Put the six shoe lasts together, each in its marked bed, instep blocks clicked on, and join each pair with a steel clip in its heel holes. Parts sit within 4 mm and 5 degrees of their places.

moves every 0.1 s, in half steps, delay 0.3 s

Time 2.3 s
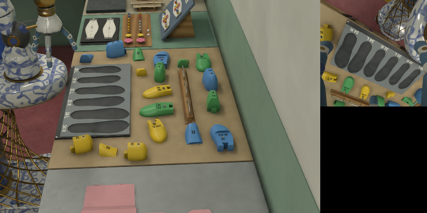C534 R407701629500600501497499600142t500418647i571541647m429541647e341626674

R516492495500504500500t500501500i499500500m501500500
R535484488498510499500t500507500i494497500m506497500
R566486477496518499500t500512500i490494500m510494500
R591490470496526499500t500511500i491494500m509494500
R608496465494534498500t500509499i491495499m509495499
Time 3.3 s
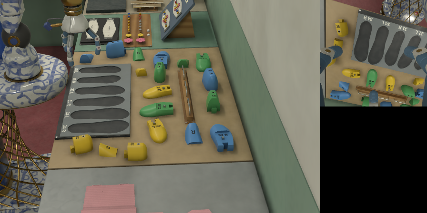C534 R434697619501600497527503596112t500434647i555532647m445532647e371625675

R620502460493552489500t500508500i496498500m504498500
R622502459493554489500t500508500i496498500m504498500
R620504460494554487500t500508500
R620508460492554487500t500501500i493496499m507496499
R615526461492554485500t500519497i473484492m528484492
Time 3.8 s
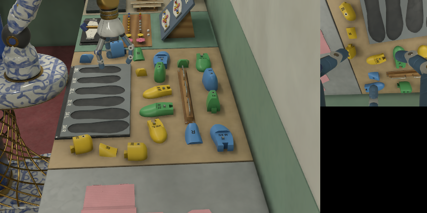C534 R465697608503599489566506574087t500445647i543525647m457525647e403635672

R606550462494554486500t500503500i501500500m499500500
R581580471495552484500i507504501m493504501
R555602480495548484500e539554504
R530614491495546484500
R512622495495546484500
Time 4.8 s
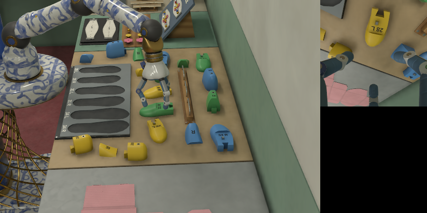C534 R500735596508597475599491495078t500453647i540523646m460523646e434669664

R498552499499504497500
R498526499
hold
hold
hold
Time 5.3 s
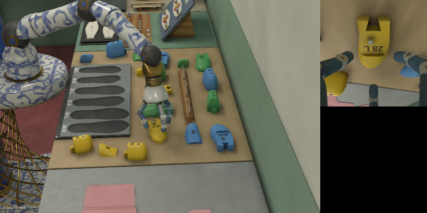C534 R500757595509596473597485481078t500453647i540523646m459523646e438676668

hold
R499510497498502499500
R499522496497502497500
R499526497
R500522500t500503500i498498500m502499500
R499516504t500505500i496497500m504497500
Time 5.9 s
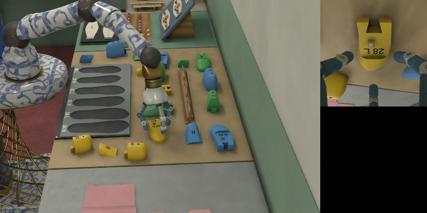C534 R499759595510595472597485481078t500453647i540523646m459523646e438677668

R498508506t500505500
R498500506t500502500i498499500m502499500
Rt500505499i493496499m507496499
Rt500511498i487492497m513493497
R500500500t500514497i483490496m516491496
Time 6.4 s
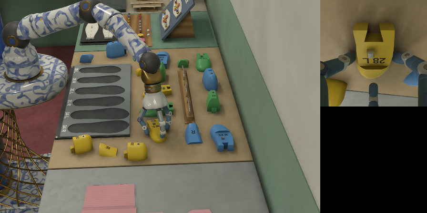C534 R499763596510595471597484481070t500457647i537521646m463521646e439678669

Ri486490496
Rt500516496i484485495m510494497
Rt500516496i485484495m507496498
Ri485483495
Rt500511498i491485497m500501501
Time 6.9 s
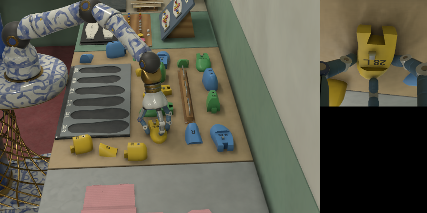C534 R499763596510595471597484481055t500461646i532523646m476514643e439678669

Rt500507499i496488498m494504503
R500498500
R499480502502498501500
R495460509500494500500t500510498i493489497m501499499
R483446534500488500500t500511498i491489497m503498499
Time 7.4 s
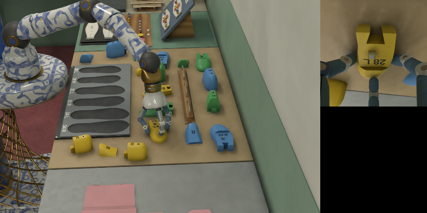C534 R499763596510595471597484481056t500460647i533522647m476515645e439678669

R469442564500480500500i489488496m505497498
R458456585500474500500t500512497i488487496m504497499
R453476596499472502500t500513497i487486496m504497499e451424568
R451490600499470502500i486485495m504498499e448432563
R451496600499466502500t500514496i485484494m504498498e442436551
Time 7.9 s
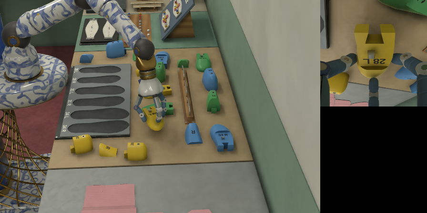C534 R495752605514595472598483492056t500461647i535521647m476514644e435667675

R449496601500464500500t500515496i485483494m504498498e437438539
R451498602500464500500i484482494e434442529
R451498602499462502500e435446521
R451498600501460503500e434452515
R451498600501460503500
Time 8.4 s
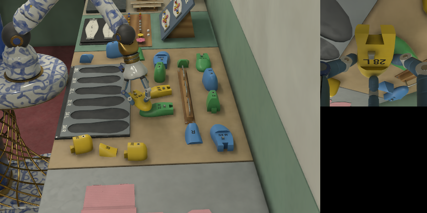C534 R483751631523595477596482522051t500461647i534521647m482511642e420648690

R451498600500460500500
R451498600500462500500
R451498600502462501500
R451498602501462503500i485481493
R453496602499462502500
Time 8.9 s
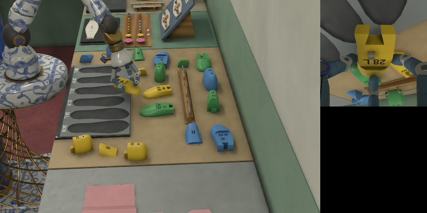C534 R471750658530594485582483554050t500461647i534521647m482510642e402636694

R453498601500466500500m500501501
R452498598500468500500
R451498602500468500500
R453500601502470501500
R455508597502474501500
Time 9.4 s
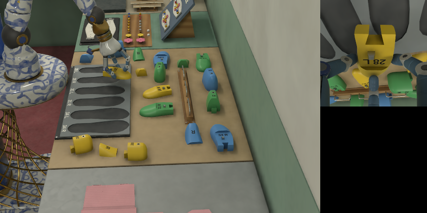C534 R458750685533594495560483578050t500461647i534521647m482511642e388630695

R457516589502480501500
R468524567500488500500
R480528538i486480493m500500499
R491518514
R497506503
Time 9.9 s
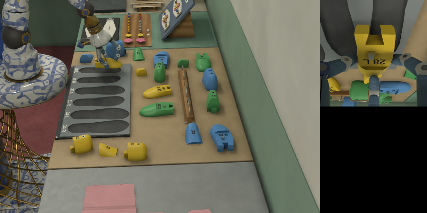C534 R447753710534594503541483590051t500461647i534521647m482511643e379628700

R500498500502500501500i485481494m501498500
hold
hold
R500512500500504500500i486480493m500501500
R498524499501508498500
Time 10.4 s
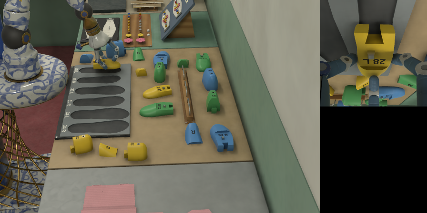C534 R445756713534594503540483590050t500461647i534521647m482511642e380629704

R498522499
R498514499i485481494m500499500
R500510500
R500508500
R500504500
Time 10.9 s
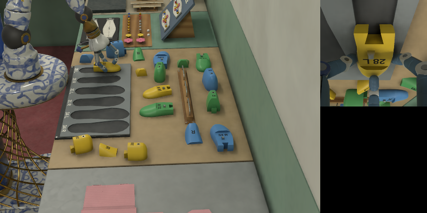C534 R445760713534594502543482588050t500461647i534521647m483511642e383631706

hold
Ri485480493m500501500
hold
Rt500512498i488486496m501500500
Rt500504499i496495499m500499500
R502502501t500499500i501500500m499500500
Rt500498500i501500500
R503498499t500499500
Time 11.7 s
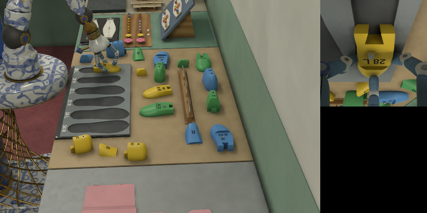C534 R445761713534594502543482588050t500461647i534521647m482511642e385631706

R503482499502502501500t500499500i501500500m499501500
R508464502504504501500t500496500i504501500m496502500
R534456517509510505500t500491500i509504500m484509503e488494492
R567462532515516511500t500486500i513506500m476514504e522506503
R597478544521524519500t500488500m477514504e560524515
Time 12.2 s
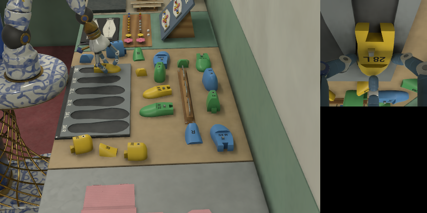C534 R446760713534594502544482588053t500459647i535522647m481511642e384631705

R610492550526530523500t500494500i505503500m484509502e585540523
R614500551529532526500i501501500m492505500e596554528
R615500553529534528500e602566528
R615502553526534529500e604576523
R613504553524532529500e602586516
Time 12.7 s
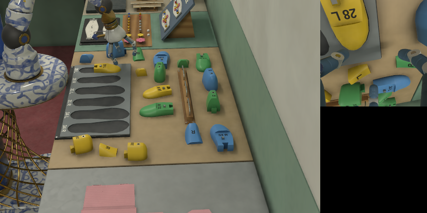C534 R463752721523597511560477576091t500445647i548528647m456525647e392634707

R608506549521528526500m499500500e596594509
R593510544517522520500
R566518531511514512500
R540522519
R518514508503504499500
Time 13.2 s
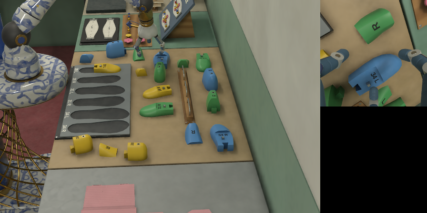C534 R492752735504596528584482551094t500445647i548528647m453527647e418655713

R506506502503502499500
hold
hold
R501514503499500497500
R502530501
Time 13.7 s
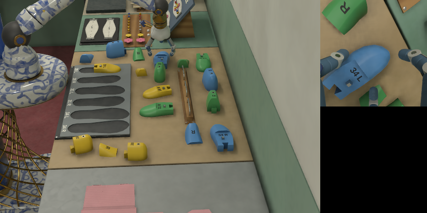C534 R502755740501595532588484544094t500445647i548528647m453527647e427667713

R502536501
R501530498t500502500i498499500m503499500
R499518496t500505500i496497500m504498500
R498510493m504498500
R500502494t500504500i496497500m503498500
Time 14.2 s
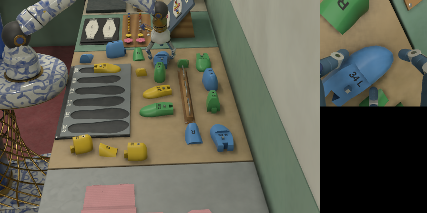C534 R503760740501595532588484544094t500445647i548528647m453527647e428669713

Rt500503500i496497500m505497500
Rt500508499i490494499m511493499
R500500500t500513498i484491497m517489497
Rt500514498i485492497m517489497
Rt500518498i487493497m518485496
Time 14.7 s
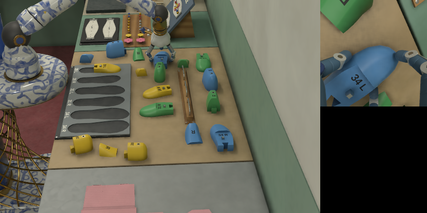C534 R503763739502595532588484544084t500450647i543525647m457526647e429669713

Ri490494498
Rt500517497i491495498m517484495
Rt500516497m517483495
R500498500498502499500
R500482500m516481495
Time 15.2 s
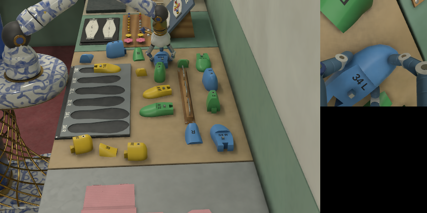C534 R503763739502595532588483544072t500453647i532518645m461527647e429669713

R500460500498506499500
R497430495498514499500i498499500m515480495
R493410483500520500500i501501501m515479495
R480418456500526500500e457436490
R469442425500530500500m514478495e453434483
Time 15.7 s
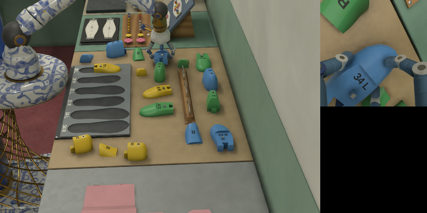C534 R503758739503595532590483541067t500453647i526515644m461527646e428667713

R462470408500532500500
R459488399499536502500
R456496396499538502500i501501500m514478495
R457498398499538502500
R455498398499540502500i496497498m516480495
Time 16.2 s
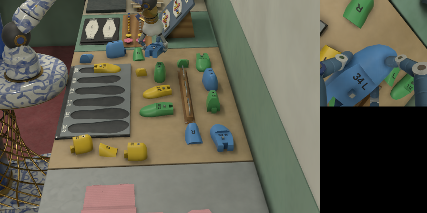C534 R496743723511594531597483517068t500452647i527516645m460525647e417651709

R457498396497540501500
R457496398498542499500i498499500m516480495e469472478
R457496398500542500500
R457498398499542502500i502502501m515479495
R457498398499542502500
